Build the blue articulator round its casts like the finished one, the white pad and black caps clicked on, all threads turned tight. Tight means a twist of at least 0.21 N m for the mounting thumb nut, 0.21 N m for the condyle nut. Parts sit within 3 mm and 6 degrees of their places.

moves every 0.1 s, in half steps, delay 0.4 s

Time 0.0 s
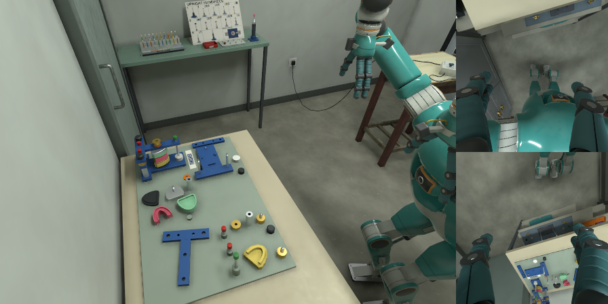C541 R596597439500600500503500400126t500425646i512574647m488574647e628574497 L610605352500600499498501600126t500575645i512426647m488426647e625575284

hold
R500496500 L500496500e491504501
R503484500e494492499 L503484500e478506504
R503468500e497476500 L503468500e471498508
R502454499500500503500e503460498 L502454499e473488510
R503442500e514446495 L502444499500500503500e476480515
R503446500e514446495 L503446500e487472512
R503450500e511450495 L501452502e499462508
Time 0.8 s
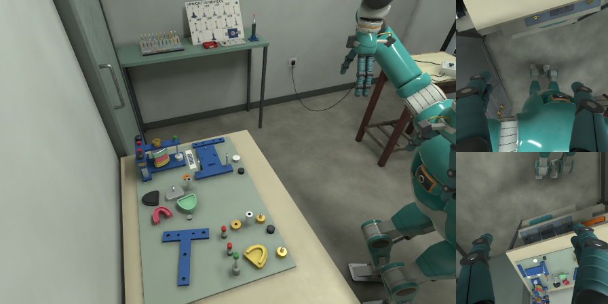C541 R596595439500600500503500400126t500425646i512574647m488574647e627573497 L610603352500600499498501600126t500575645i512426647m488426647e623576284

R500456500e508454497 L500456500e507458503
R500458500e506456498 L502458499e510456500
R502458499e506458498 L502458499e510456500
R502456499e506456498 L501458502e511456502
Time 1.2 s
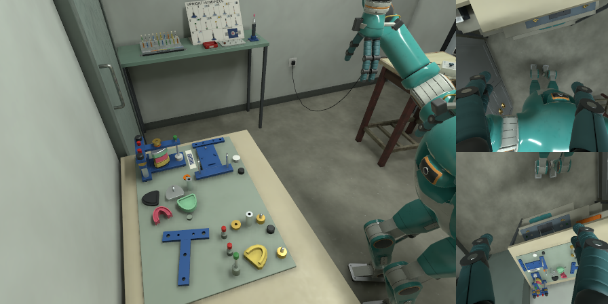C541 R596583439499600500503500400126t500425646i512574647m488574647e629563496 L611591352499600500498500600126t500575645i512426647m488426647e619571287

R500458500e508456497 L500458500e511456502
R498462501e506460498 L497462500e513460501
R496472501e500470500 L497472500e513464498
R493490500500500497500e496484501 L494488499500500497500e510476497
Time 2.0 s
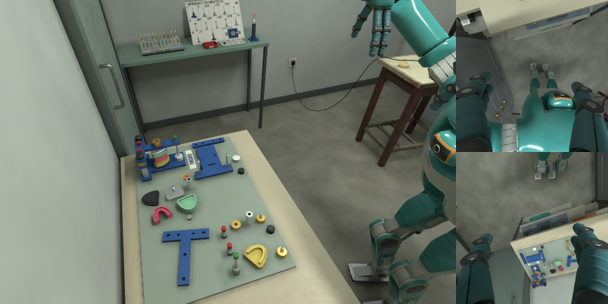C541 R596566439499600500503500400126t500425646i512574647m488574647e632545495 L611574352499600500498500600126t500575645i512426647m488426647e623553287

R502496499
B502500501
L499498498 B509500504
B520501509
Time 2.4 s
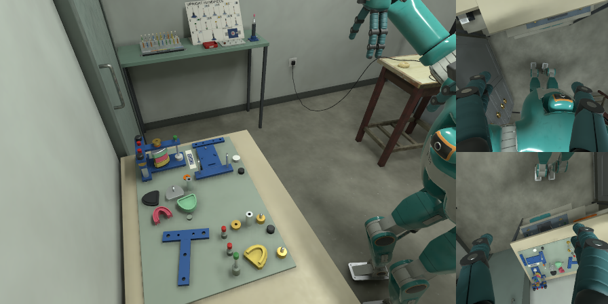C541 R595567439500600500503500400126t500425646i512574647m488574647e631545495 L610575352500600500498500600126t500575645i512426647m488426647e623553287

B531502514
B541503519
B550504523
B558504526
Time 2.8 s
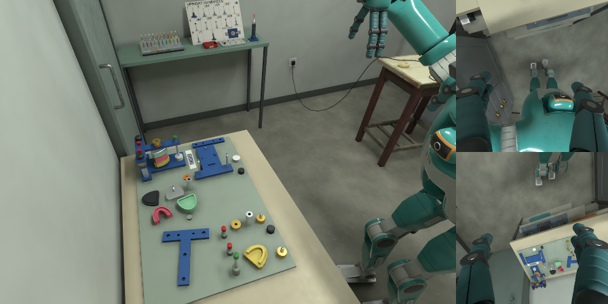C541 R594567438500600500504500400126t500425646i512574647m488574647e629544494 L609575351500600500498500600126t500575645i512426647m488426647e623553287

B562504528
B566505530
B567505530
B567505531
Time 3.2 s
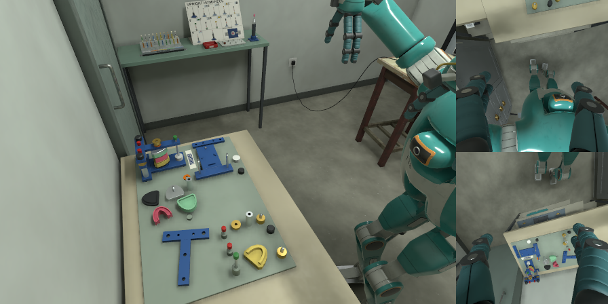C541 R572567430500600500510500400126t500425646i512574647m488574647e607544489 L592575344500600500492500600126t500575645i512426647m488426647e612553281

B564505529
B560505528
B555504525
B547504522
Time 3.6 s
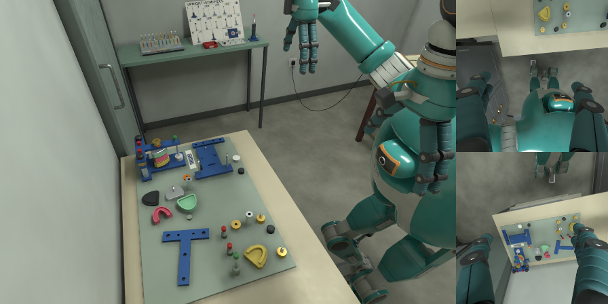C541 R540567416500600500518500402126t500425646i512574647m488574647e571544478 L568575332500600500483500599126t500575645i512426647m488426647e594552272

R504498502 B538503517
B527502513
B517501508
hold
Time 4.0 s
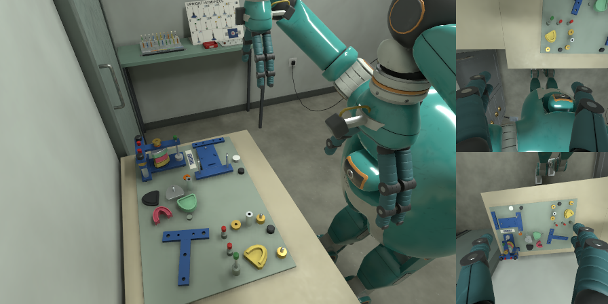C541 R513567401500600500526500404126t500425646i512574647m488574647e538544464 L547575319500600500475500597126t500575645i512426647m488426647e578553261

hold
hold
hold
hold
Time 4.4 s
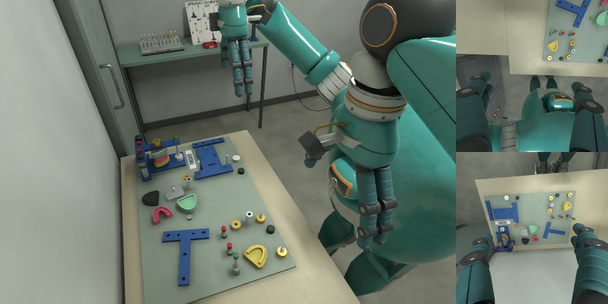C541 R502567393500600500530500404126t500425646i512574647m488574647e522544457 L539575313500600500472500596126t500575645i512426647m488426647e571552255

hold
hold
hold
hold
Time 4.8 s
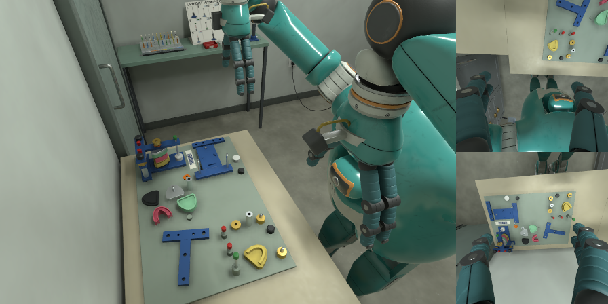C541 R503567394500600500529500404126t500425646i512574647m488574647e522544457 L540575314500600500472500596126t500575645i512426647m488426647e571552255

hold
hold
hold
R500500500
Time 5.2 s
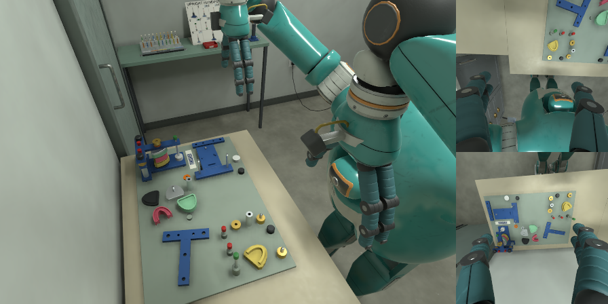C541 R503567394500600500529500404126t500425646i512574647m488574647e522544457 L540575313500600500472500596126t500575645i512426647m488426647e571552255

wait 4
R493498500500502500500t500505500i500495500m500495500
R480502500500506500500t500512500i500488500m500488500e500498497
R460536499500512500500e502500503
R444574498500516500500t500510499i500490499m500490499e495514511
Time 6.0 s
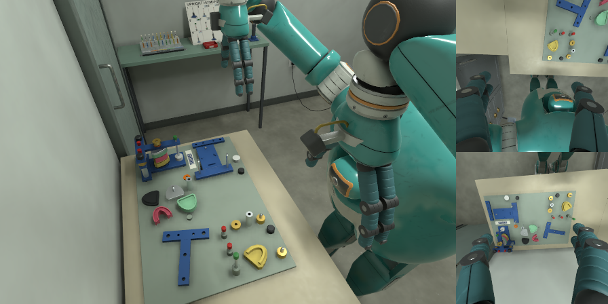C541 R503567394500600500529500404126t500425646i512574647m488574647e522544457 L540575313500600500472500596126t500575645i512426647m488426647e570552255

R436594499500518500500t500507500i500489500m500489500e485528510
R434596501500520500500t500506500i500489500m500489500
R434598501500520500500t500505500i500488500m500488500
R434594498498518501500t500506500i500489499m500489499
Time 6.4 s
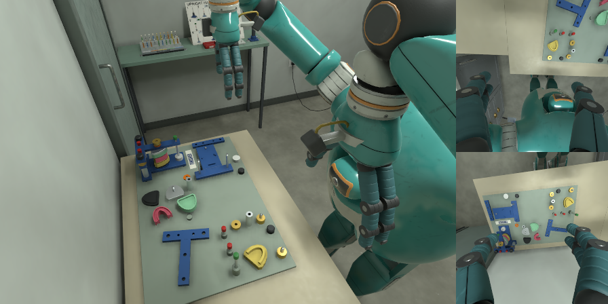C541 R497572394500600500524500403109t500436646i512562647m488562647e522544456 L540575313500600500472500596126t500575645i512426647m488426647e570553255

R434596498498518501500t500507499i500489495m500489495
R436598499500520500500t500508499i500495498m500495498e477530489
R433596499500520500500t500509500i500497497m500497497e474536484
R433596499500520503500t500509496e470542482
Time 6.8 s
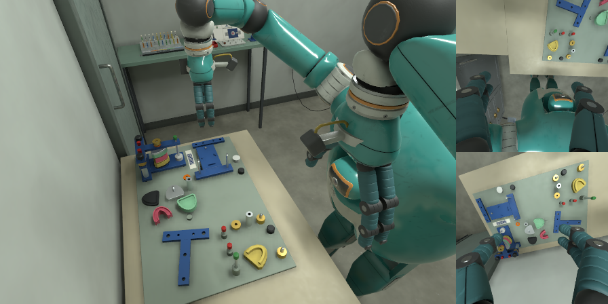C541 R483593394501600500510500400089t500444646i512549647m488549647e518551458 L540575313500600500472500596126t500575645i512426647m488426647e570553255

R436600499500518500500t500508500i500491497m500491497
R436594499498518501500t500500501i500500499m500500499
R436596499498520501500t500505500i500497500m500497500
R434598498501520502500t500501497i500504501m500504501
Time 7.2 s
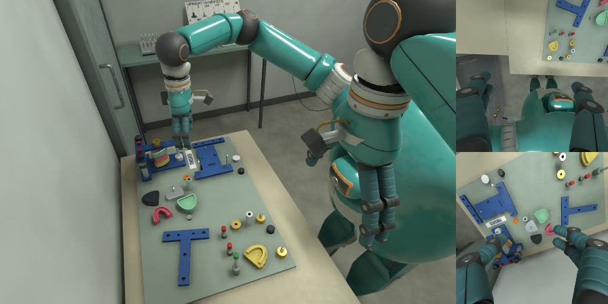C541 R468614394501600500495500400071t500453645i512541643m488541643e512559455 L540575313500600500472500596126t500575645i512426647m488426647e571552255

R434598498501518502500
R434598498500518500500i500502500m500502500e477556450
R436598499498520501500e478558445
R440592499498518501500e482562441
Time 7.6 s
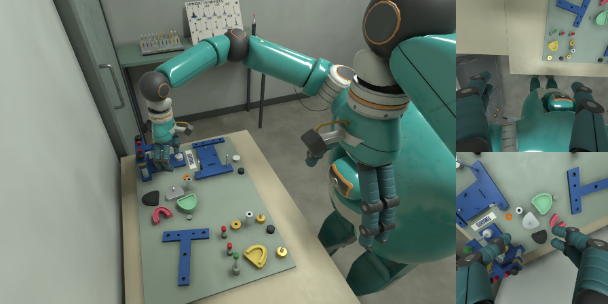C541 R454635394501600500481500402062t500458644i512538642m488538642e506570449 L540575313500600500472500596126t500575645i512426647m488426647e570553255

R456580500500514500500e488558449
R470558499500510500500
R486530500
R496510501
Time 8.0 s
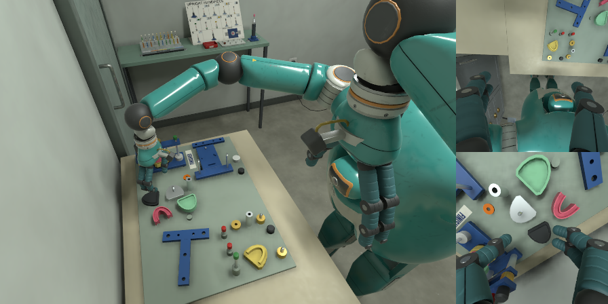C541 R440655394500600500468500405064t500459642i512540642m488540642e500582438 L540575313500600500472500596126t500575645i512426647m488426647e571552255

R500500500500500503500
R500500500
hold
R499496498
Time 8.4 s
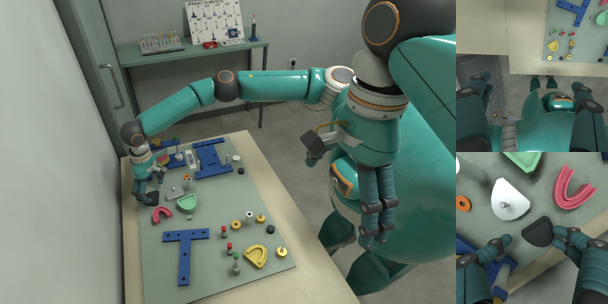C541 R435666394501600500462500407064t500459641i512540642m488540642e498592430 L540575313500600500472500596126t500575645i512426647m488426647e570553255

R498486494500498500500
R495480493500496500500
R491496491500496500500
R490518490502496499500
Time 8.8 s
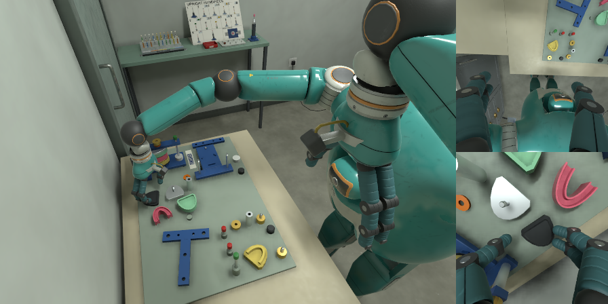C541 R434666394500600500462500407064t500459641i512540642m488540642e498592430 L540575313500600500472500596126t500575645i512426647m488426647e570553255

R494520492
hold
hold
hold
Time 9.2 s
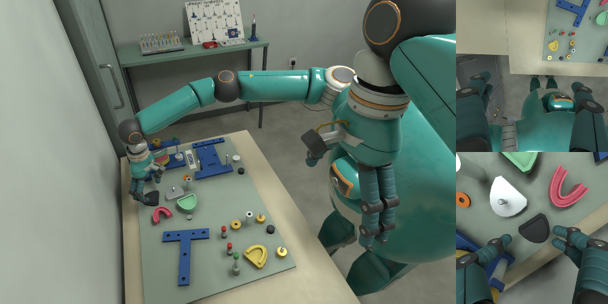C541 R433664393500600500465500406064t500459641i512540642m488540642e498592428 L540575313500600500472500596126t500575645i512426647m488426647e570553255

R498512501500500503500
R498526501
R500532500
R500530500
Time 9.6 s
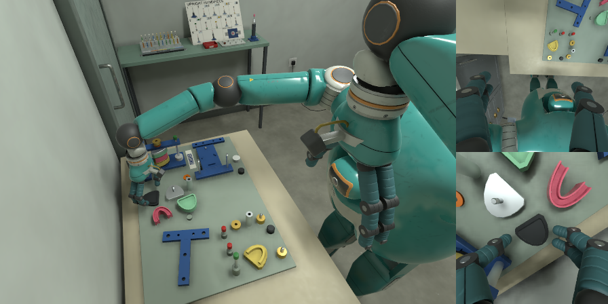C541 R433666392500600501465501406064t500459641i512540642m488540642e498594425 L540575313500600500472500596126t500575645i512426647m488426647e570553255

R500518500
hold
hold
Ri500501500m500501500
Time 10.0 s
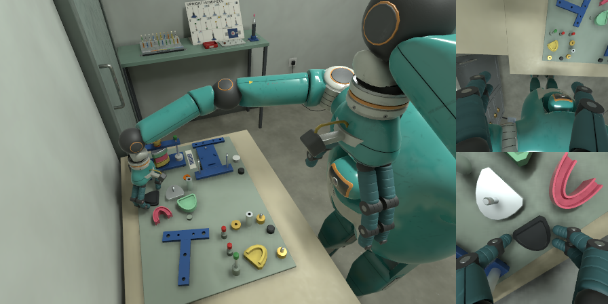C541 R432671392499600500465500406064t500459641i512540642m488540642e498596425 L540575313500600500472500596126t500575645i512426647m488426647e570553255

Rt500502497i500496494m500496494
Rt500504493i500496493m500496493
Ri500496493m500495493
Rt500503497i500496493m500501500
Rt500498504i500495495m500501502
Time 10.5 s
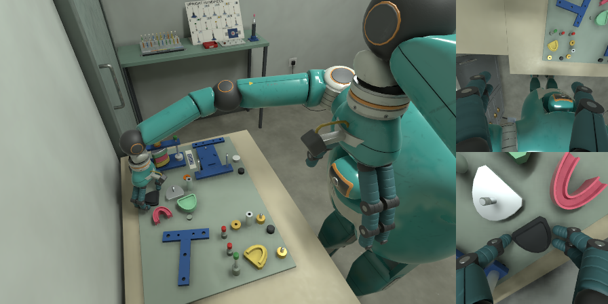C541 R432672392499600501465500406064t500459641i512540642m488540642e498597425 L540575313500600500472500596126t500575645i512426647m488426647e570553255

Ri500495496
Rt500501502i500499500m500497499
Rt500508499i500498501m500494498
Rt500513497i500496500m500491497
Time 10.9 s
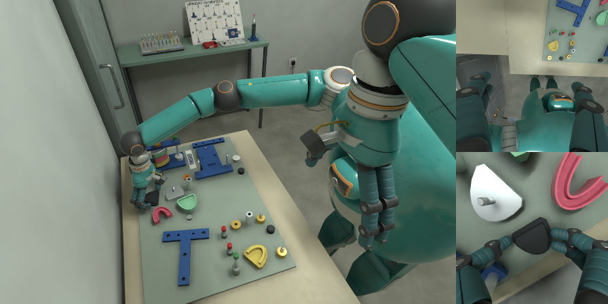C541 R432673392499600501466500406057t500461635i512534633m488537636e498598425 L540575313500600500472500596126t500575645i512426647m488426647e570553255

Rt500511498i500494499
Rt500505499i500497498m500494498
R500498500t500502498m500495498
R500494500t500504498
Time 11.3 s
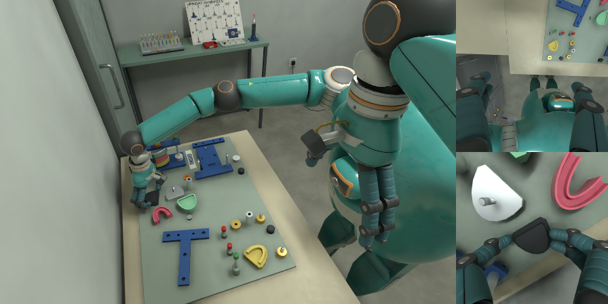C541 R432672392499600501466500406055t500461638i512532632m488536636e498597424 L540575313500600500472500596126t500575645i512426647m488426647e570553255

R500488500t500506496i500497498m500494496
R500480500t500507496i500497499m500493496 L500500500
R505466504500504500500
R511456512500512500500t500508497i500496500m500490496
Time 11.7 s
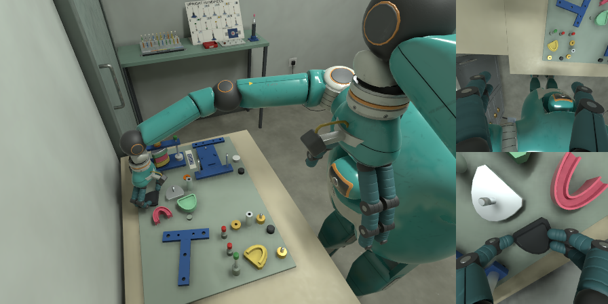C541 R432672392499600500466500406052t500463637i512530631m488535635e498597425 L540575313500600500472500596126t500575645i512426647m488426647e570553255

R531452529500528500500t500508497i500497499m500488495e507446569
R554456548500544500500e517436596
R570454563500558500500t500509496i500497499m500486494
R576450568500566500500
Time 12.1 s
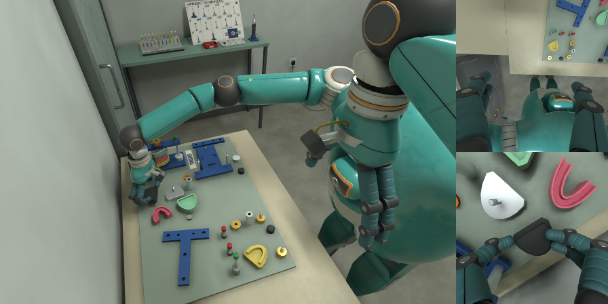C541 R433667392499600500463500407050t500464635i512527630m488536634e498595427 L540575313500600500472500596126t500575645i512426647m488426647e570553255

R583450571502570499500
R584448573502570499500
R582450574500568500500e562454591
R582450574499568498500
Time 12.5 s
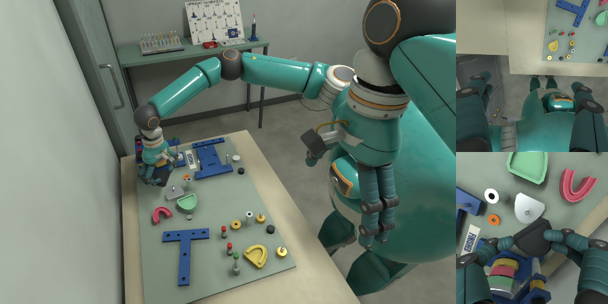C541 R445657403498600500434499425048t500465633i512524629m488537633e502582445 L540575313500600500472500596126t500575645i512426647m488426647e571552255

R583450571499570498500
R582450574502570499500t500508499i500498499
R573478564502560499500
R556516551499550498500
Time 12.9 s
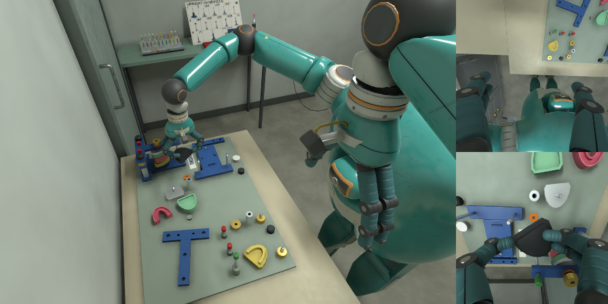C541 R463647418498600500406498467047t500465632i512523628m488537633e514572467 L540575313500600500472500596126t500575645i512426647m488426647e570553255

R535550532499532498500i500500501
R512570513502512499500
R501578502
R497580500e479510488
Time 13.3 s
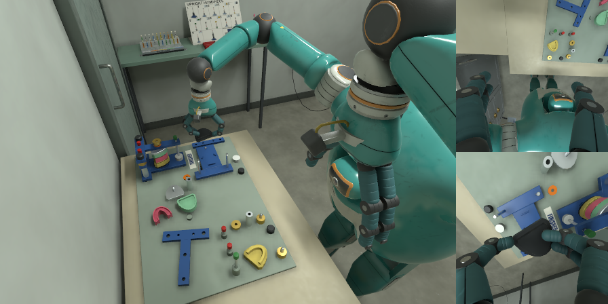C541 R480640432499600500401499514047t500465633i512521628m488537633e530568484 L540575313500600500472500596126t500575645i512426647m488426647e570553255

R497574500
R499564498i500499499
R500542500
R500516500
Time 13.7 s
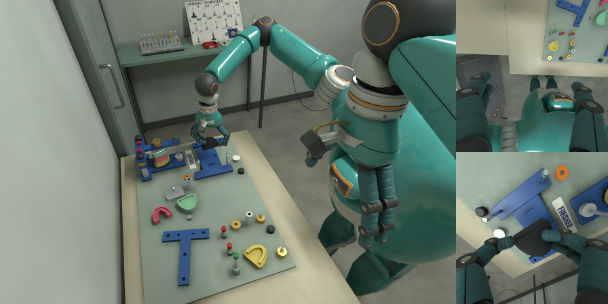C541 R483655435500600501403500524047t500465633i512521628m488537633e532571486 L540575313500600500472500596126t500575645i512426647m488426647e570553255

Ri500501501
hold
hold
hold
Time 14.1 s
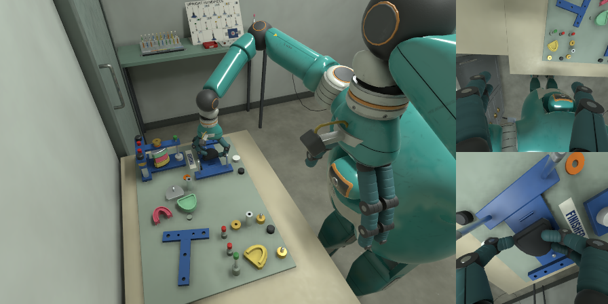C541 R483666435500600501403500523046t500465633i512521627m488537633e528574484 L540575313500600500472500596126t500575645i512426647m488426647e570553255

Ri500500499
hold
hold
R499500498498500501500i500501501
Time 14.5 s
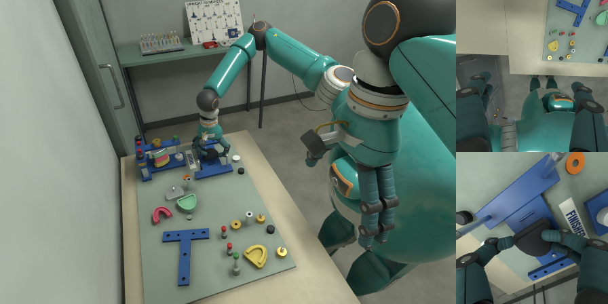C541 R483666435500600501403499523047t500465633i512521628m488537633e528574484 L540575313500600500472500596126t500575645i512426647m488426647e570553255

R499504496497498507500
R498508494495496513500
R500508493493494517500
R500508493493494517500i500499500
